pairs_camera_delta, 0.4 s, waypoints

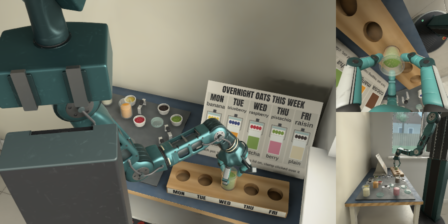R 217 218 1361, 2 71 70, -100 8 -5, 46, tips 0 -32 152, 27 16 152, -27 16 152. Base. Camera 2012, -2 -72 -70

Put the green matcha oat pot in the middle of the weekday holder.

position x=+0 y=+6 z=+7 rotation rx=+0.0 ry=+0.0 rz=-0.1 grip=-14 thumb thumb_x=+0 thumb_y=+12 thumb_z=-4 index index_x=-16 index_y=-8 index_z=-6 middle middle_x=+15 middle_y=-9 middle_z=-6 | base forward=+0 left=+0 turn_left=+0.0
